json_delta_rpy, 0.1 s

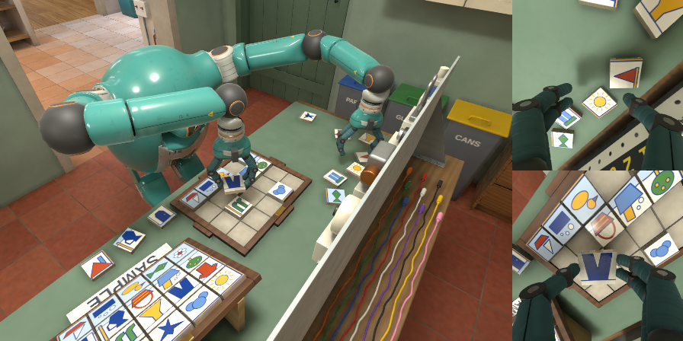R 472 -64 102, -1 0 -100, 52 86 -1, 51, tips 0 -34 145, 12 34 147, -12 34 147. L 612 326 72, -1 -1 -100, 71 70 -1, 73, tips 0 46 146, 12 -45 147, -12 -44 147. Base. Camera 907 -423 657, -51 52 -68, 70 71 2

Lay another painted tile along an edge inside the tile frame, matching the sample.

{"right": {"position": {"x": 3.3, "y": 24.5, "z": -8.2}, "rotation": {"roll": -0.3, "pitch": 0.3, "yaw": 8.8}, "grip": 0.28}, "left": {"position": {"x": 4.0, "y": 13.5, "z": -6.2}, "rotation": {"roll": 0.1, "pitch": -0.1, "yaw": 1.3}, "grip": 0.59}}
